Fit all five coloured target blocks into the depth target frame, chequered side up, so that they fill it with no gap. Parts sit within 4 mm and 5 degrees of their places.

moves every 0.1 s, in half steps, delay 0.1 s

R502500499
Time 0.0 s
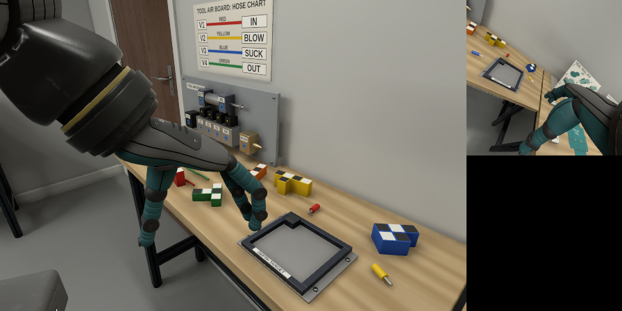C525 R491540302500600500596500528080t513490603i518589604m503590605e390486279

B504500505
B515500517
B529500532
B542500547
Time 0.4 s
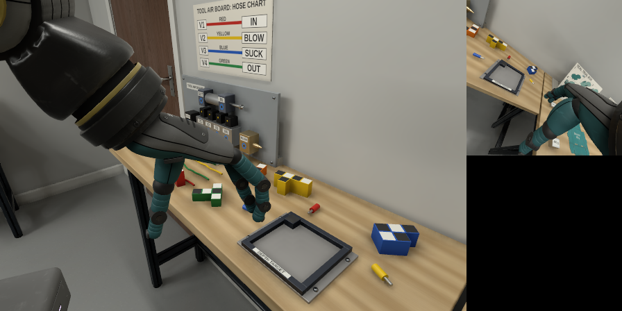C525 R497540311500600500594500534080t513490603i518589604m503590605e396485280

B552500558
B558501565
B560501568
B559501566
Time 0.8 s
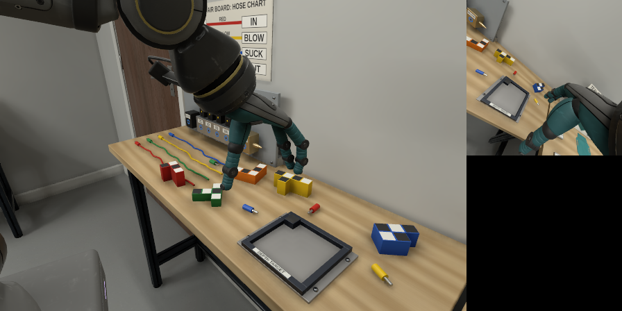C525 R511540335500600500587500550080t513490603i518589604m503590605e418486289

B553501559
B543501549
B530500535
B516499518
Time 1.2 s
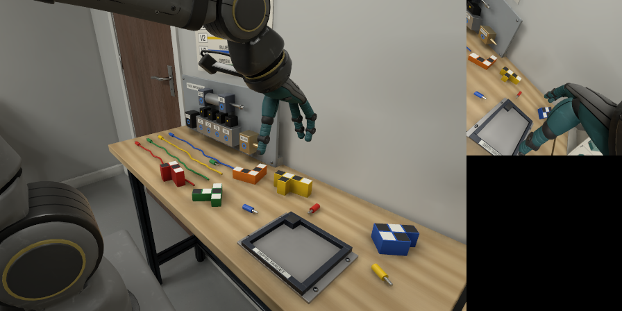C525 R520540359500600500578500562080t513490603i518589604m503590605e435486298

hold
hold
hold
hold
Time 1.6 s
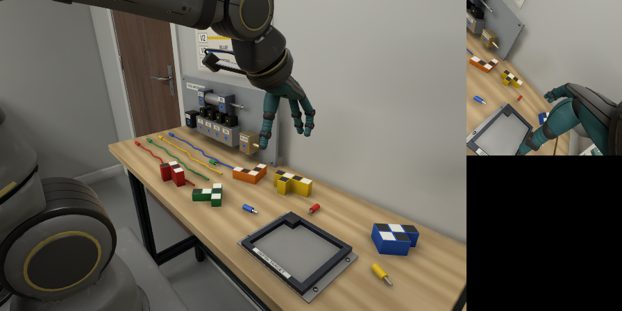C525 R520540359500600500578500563080t513490603i518589604m503590605e436486299

R501502502
R495506506500498500500t500506501i500494501m500494500
R487514516500492500500t500511501i500489501m500488500
R471530532500484500500t500511501i500488501m500488500
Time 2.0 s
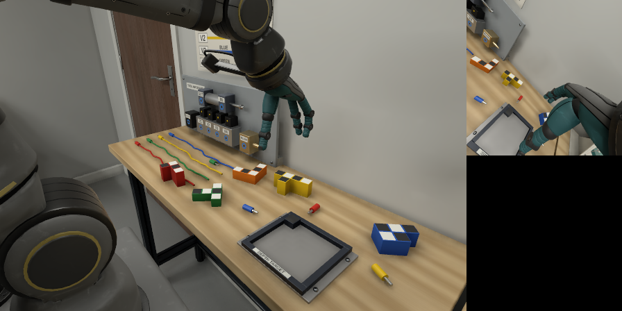C525 R519541360500600500577500564076t513495604i518583605m503584605e436486299

R456546550500476500500t500512500i500489500m500488500
R439564566500466500500t500511500i500489500m500488500
R428574579500458500500i500496500m500497500
R421582586500450500500t500502500m500499500
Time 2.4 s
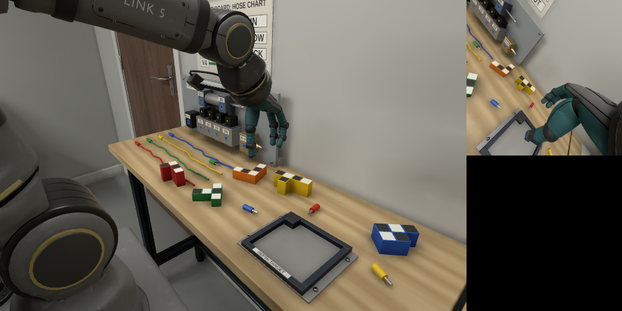C525 R509551371501600500564500577050t513508605i518570606m503571605e438485298

R418584588501448502500t500501500i500499500m500499500
R418584588501446502500t501513499i500490499m500494499
R418584588501446502500t500501500i500499500m500498500
R419582587500448500500t500506500i500497500m500497500
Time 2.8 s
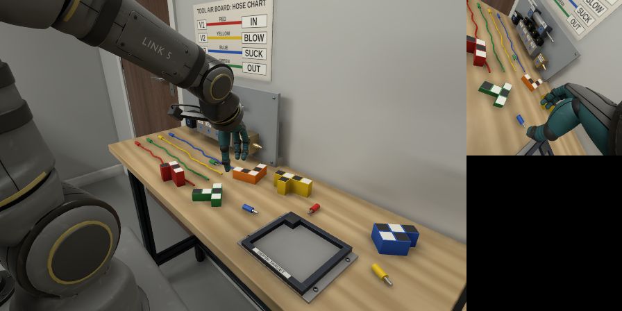C525 R493568388500600500532500595040t513514604i518567605m503568605e447483304

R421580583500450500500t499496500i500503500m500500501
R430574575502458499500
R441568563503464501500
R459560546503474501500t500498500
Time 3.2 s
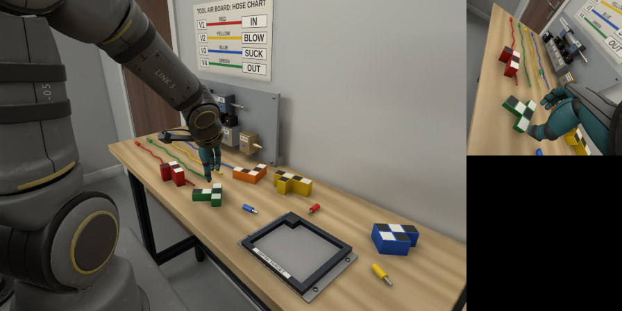C525 R480581401500600499507500600044t512511604i518568605m503568606e454484319

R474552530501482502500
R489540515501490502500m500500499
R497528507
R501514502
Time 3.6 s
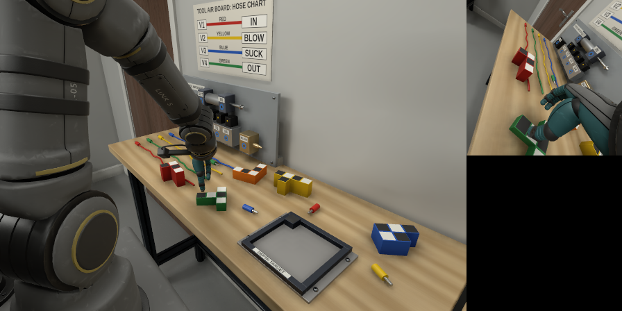C525 R478588404500600500501500600044t512511604i518568605m503568605e456486328

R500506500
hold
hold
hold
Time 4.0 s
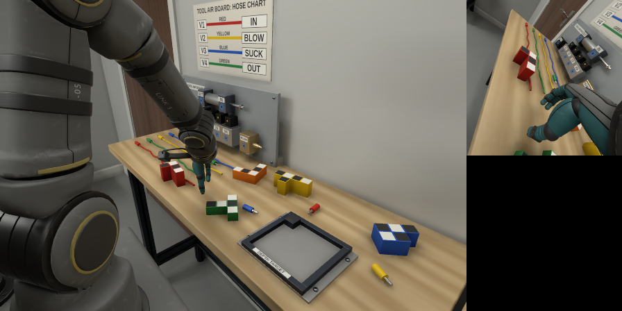C525 R478589404500600500501500600045t512511604i518568605m503568605e456486328

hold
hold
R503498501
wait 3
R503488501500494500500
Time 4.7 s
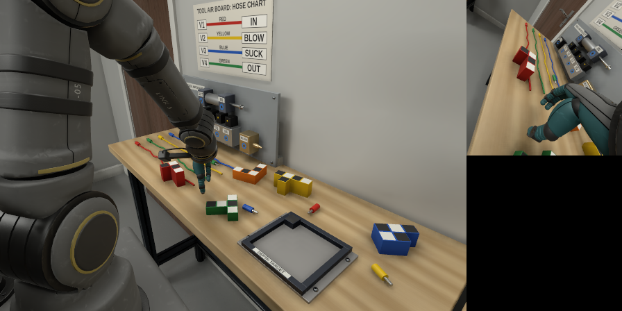C525 R478588404500600500501500600045t512511604i518568605m503568605e456486328

R506476498499484503500
R515470494500460507500
R526470489498436511500
R537478487495420513500
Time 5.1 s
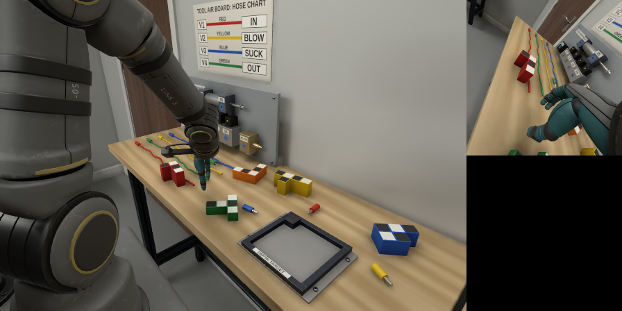C525 R480584403497600500481500598045t512511604i518568605m503568605e458486328

R540486484493414515500
R542494483491412516500
R540498484490410514500
R540500484489410512500
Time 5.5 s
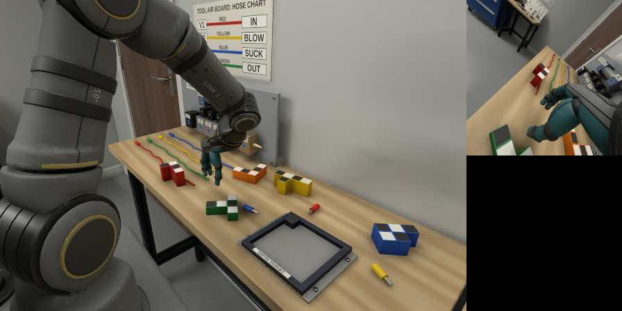C525 R485582401491599493438500579045t512511604i518568605m503568605e467492339

R539502485488410511500
R540504484486412507500
R539508485485414506500
R533516487485424503500e524566556
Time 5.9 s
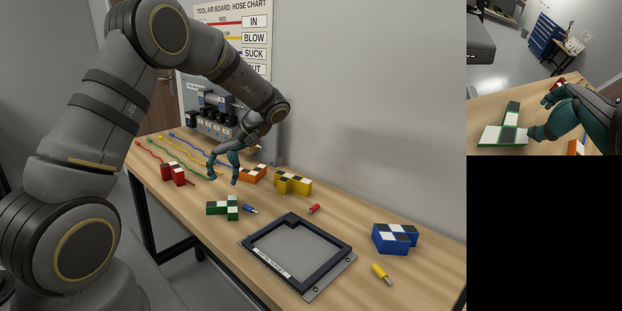C525 R492583398493598480406500534045t512511604i518568605m503568605e475504351

R525524490488436504500e514560549
R513528494491460501500
R507524495
R502516496
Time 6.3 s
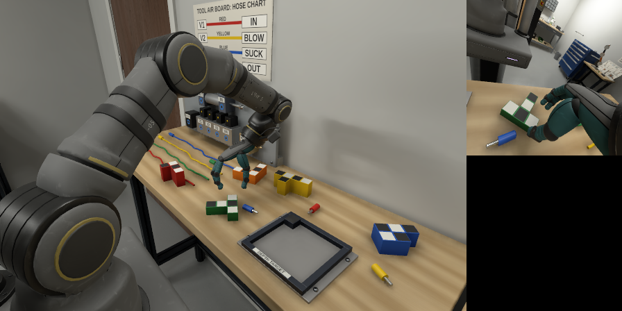C525 R497587396500596472400500500045t512511604i518568605m503568605e477512357

R502506499
hold
hold
hold
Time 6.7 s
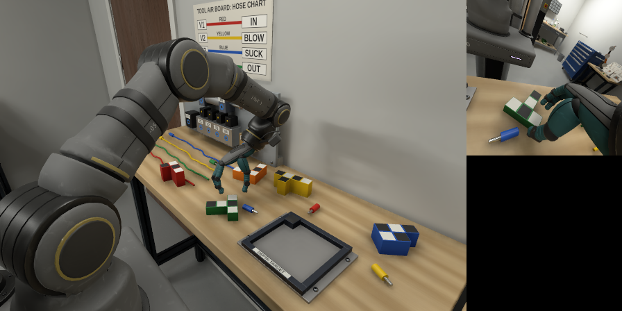C525 R497588396500596472400500499045t512511604i518568605m503568605e477512357

R497506499503498501500
R494516499
R496524498
R499526498
R502524499
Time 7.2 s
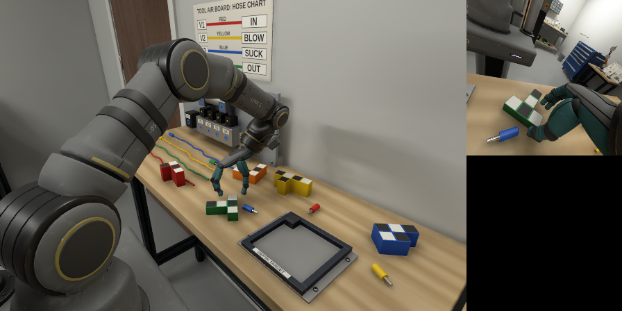C525 R496592396500596473400500498045t512511604i518568605m503568605e478513358

R500518500
hold
hold
R502500499
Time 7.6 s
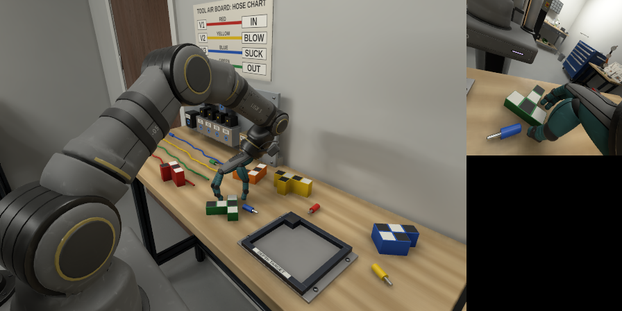C525 R496594396500596473400500498045t512511604i518568605m503568605e478514359

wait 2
Rt500514500i500489500m500490501
Rt500519500i501491501m500491502
Ri500491501m500490501
Ri500490500m500489499
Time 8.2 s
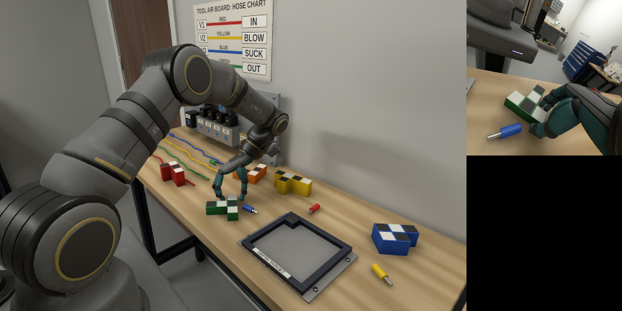C525 R496594396500596473400500498024t512523605i518560606m503561606e478514359

Rt501507499i499489499m500488498
Rt501512497i499487498m500487497
Rt501518495i499486496m500487496
Rt501522494i500485495m501486494
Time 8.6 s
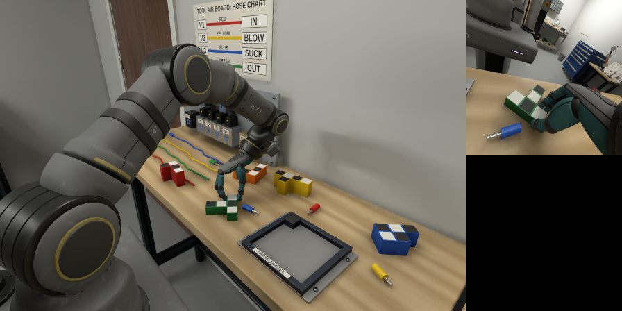C525 R496594396500596473400500498020t513522606i518555607m503555607e478514359

Rt500525493m501486494
Rt499527492
hold
hold
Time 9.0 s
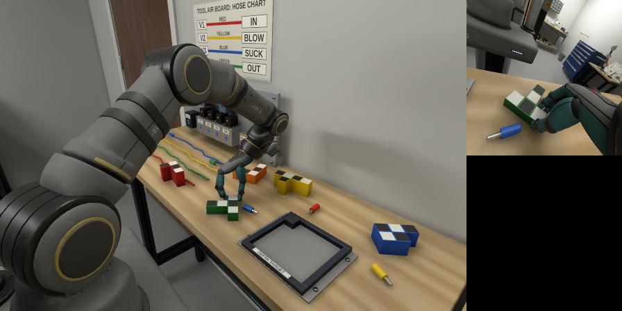C525 R496594396501596473400500498019t512522606i519553606m503554606e478514359

R500488500
R501472497500504500500
R506448488500520500500
R513436476500542500500
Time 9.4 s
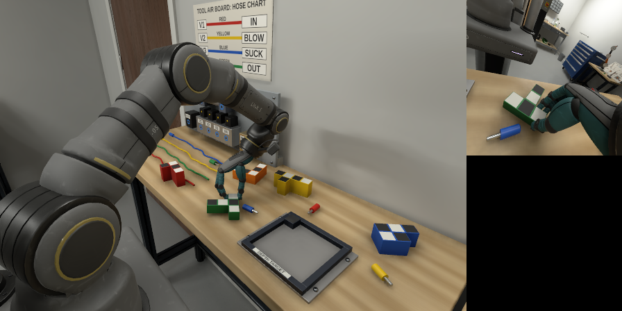C525 R496590396500596473400500502019t511521606i519553606m503554606e478512357

R524444457500564500500
R531462440500578500500
R536480429500586500500e493442434
R536492426500590500500e488448438
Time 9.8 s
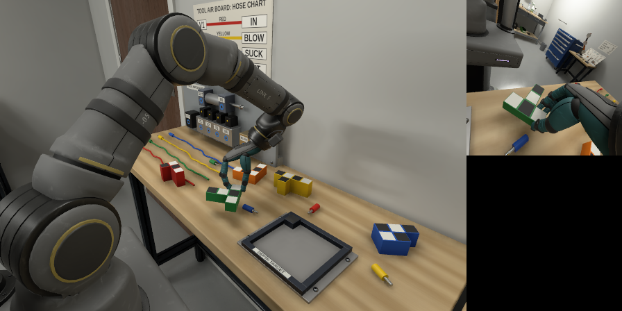C525 R501582387489596476410501544019t510521606i519553606m503554606e477501346

R536498429501590502500
R536498429500590500500
R534498430500588500500
R533498431500588500500
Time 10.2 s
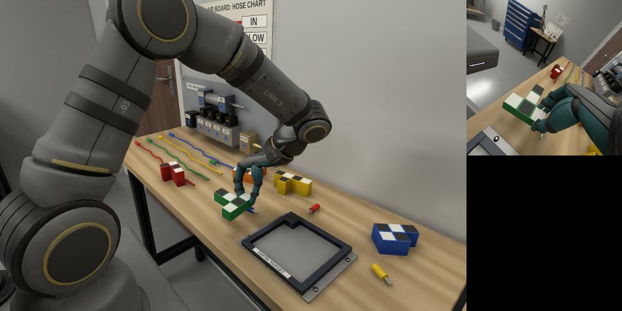C525 R506582376479596484442500581019t510521606i519553606m503554606e475493335

R531500432500588500500
R531500432500588500500
R531498432499588498500
R532498430499590498500
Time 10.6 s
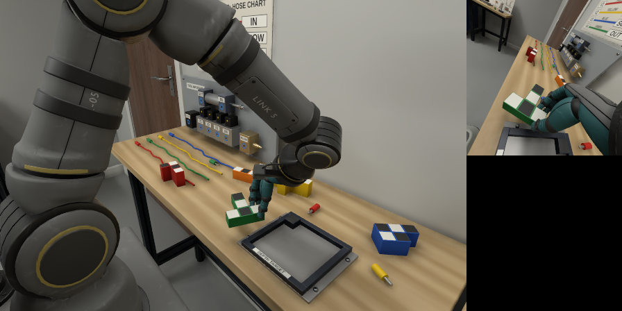C525 R512582363474597500499500600019t510521606i519553606m503554606e469487324

R532498430499590498500
R532500427500588500500
R534502426500586500500
R532506427500582500500
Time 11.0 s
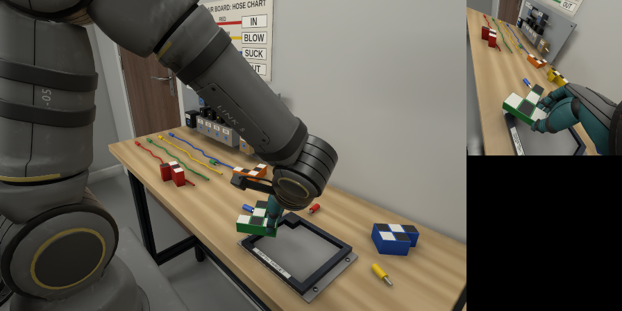C525 R518582351478597513552500586019t510521606i519553606m503554606e461484314

R527516440499570498500
R518526456499552498500
R512530475499530498500
R506526488498514501500
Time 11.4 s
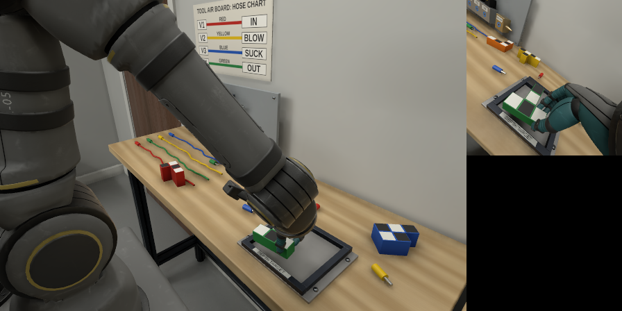C525 R522586342484597520578500562019t510521606i519553606m503554606e458483311

R503516498
hold
hold
hold
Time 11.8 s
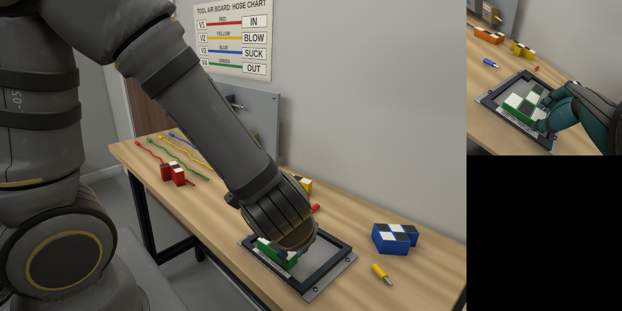C525 R522588342484597520580500561019t510521606i519553606m503554606e460484312

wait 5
R501500502
hold
hold
R500500500
hold
hold
R503500501
R507502503498504508500
R511502502497508514500
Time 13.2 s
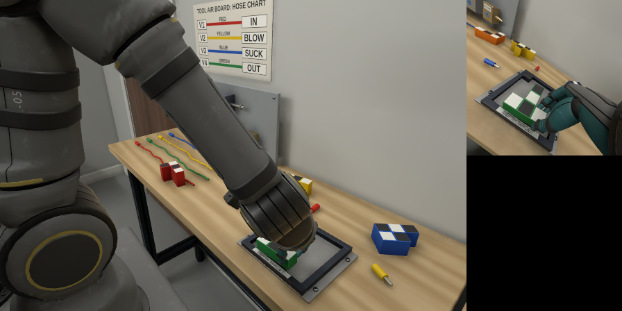C525 R522588342484597520580501561019t510521606i519553606m503554606e460484313

R509506503497508514500
R506510501
R503512501
R502514499
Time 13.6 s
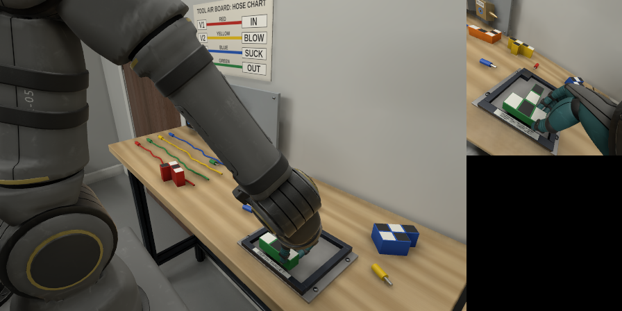C525 R523590342478596519582507558019t510521606i519553606m503554606e463484315

R501512497
R498512497
R499512498
R500510500
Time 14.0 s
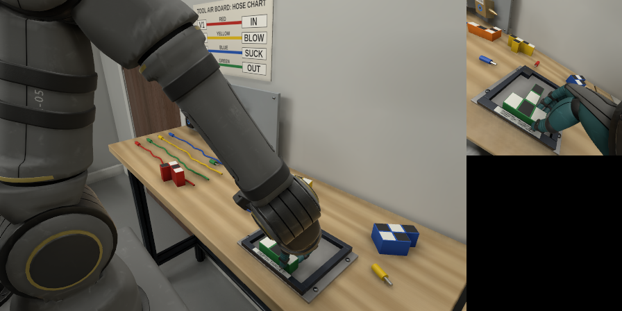C525 R523592342478596519582507557019t510521606i519553606m503554606e465485316

R500508500
hold
hold
Rt503509498
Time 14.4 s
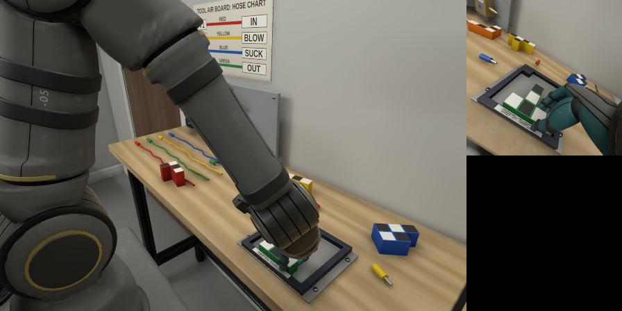C525 R523593342478596519582507557019t510521606i519553606m503554606e465485317

R500502500t501504499i499494498m500494498
R500500500t500501500i500501500m500501500
Rt499501500
R499498498t499500500i500503500m500503500
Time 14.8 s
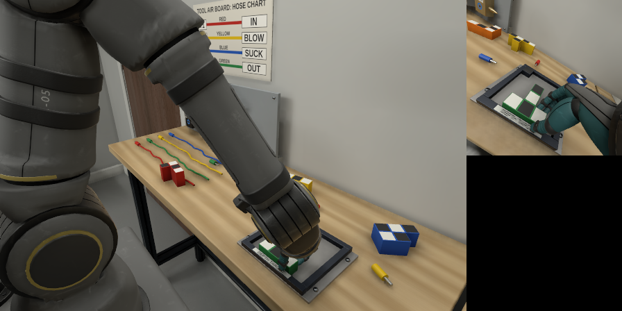C525 R523593342478596519582507557023t510519606i519554606m503555606e465485317

Rt500499500i500502500m500502500
R500496500t500497500i500503500m500503500
R500494500t501494498i500508499m500507499
R500492500t502492498i499512499m500511499
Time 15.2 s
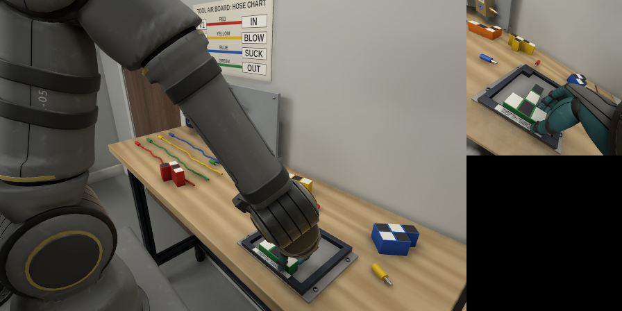C525 R522592342478596519582507557029t510517606i519558606m503559606e464485316

R502484499500498500500t502489498i499515500m500515499
R506470501500496500500t502487499i499517500m500517499
R519450506498486497500t501486500i500516500m500516500
R541436513495476493500i500509500m500509500
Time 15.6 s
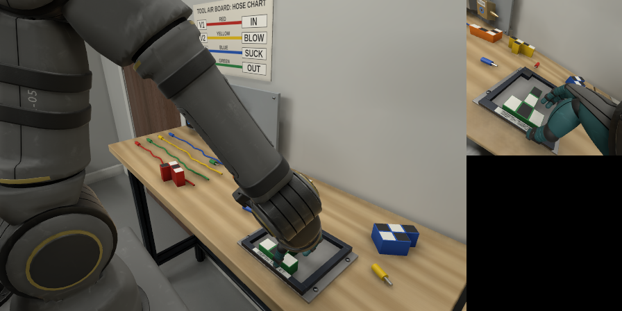C525 R523587342478596518580507560061t512503605i518577606m503578605e461484314

R579446523492462488500
R614466531490450485500
R637486539490442482500e610550585
R642496540492438481500
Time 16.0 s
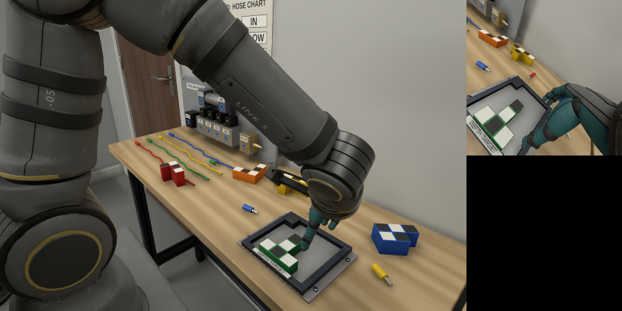C525 R544580348483598506557505582071t513497605i518581606m503581605e472488322

R640500541495438479500
R637502539497440478500
R623504534500448478500
R607508528500458483500
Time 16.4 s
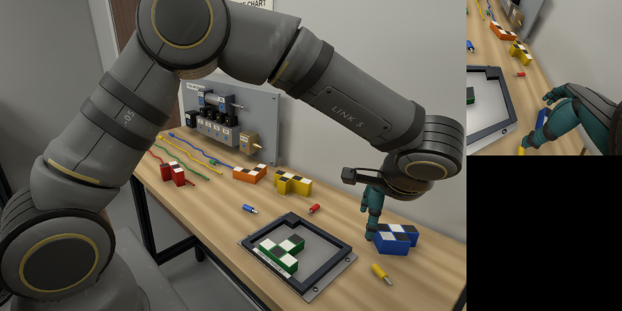C525 R565580354493600500529502596071t513497605i518581606m503581605e492503330

R581518522503468486500
R556528515503478491500
R532530507503488493500
R514526503
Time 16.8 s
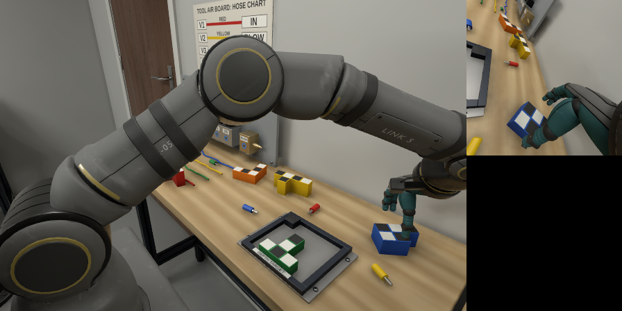C525 R577585357499600500513500599071t513497605i518581606m503581605e502515330

hold
hold
R500502500
hold
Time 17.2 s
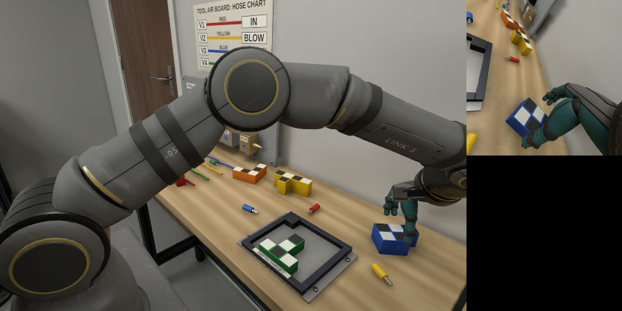C525 R577586357500600500513500599071t513497605i518581606m503581605e503516330

hold
R501506502
R502512503
R501520502
R500522500
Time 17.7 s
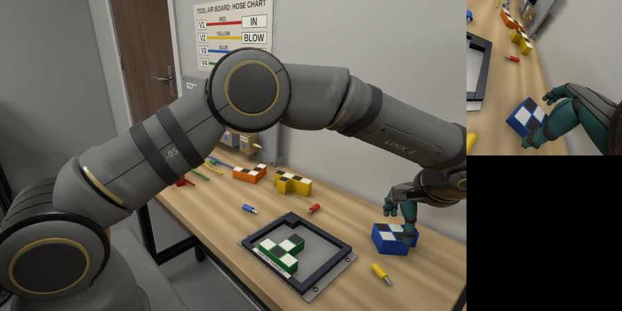C525 R577588357500600500513500599071t513497605i518581606m503581605e503517330

R500520500
R500514500
R500508500
hold
